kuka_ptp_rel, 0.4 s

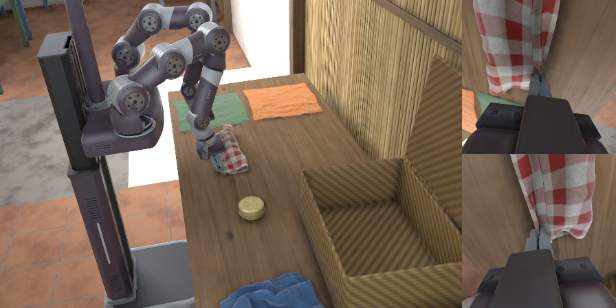R joints -20 63 3 139 0 -40 -70, 320 -97 24, 24 8 -97, 97 -3 24, 8. L joints -14 43 35 122 0 -35 -77, 316 125 25, 24 -6 -97, -97 1 -24, 3. Torso joints 772. Base. Camera 181 -1540 1011, 11 83 -54, 98 -18 -8

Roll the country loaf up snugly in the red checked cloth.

R: PTP_REL {A1 -0.60, A2 -0.02, A3 -1.48, A4 -1.79, A5 0.22, A6 8.61, A7 0.28}
R: GRIP(20.6)
L: PTP_REL {A1 -0.31, A2 0.85, A3 -2.25, A4 -1.18, A5 -0.10, A6 7.86, A7 0.45}
L: GRIP(23.5)
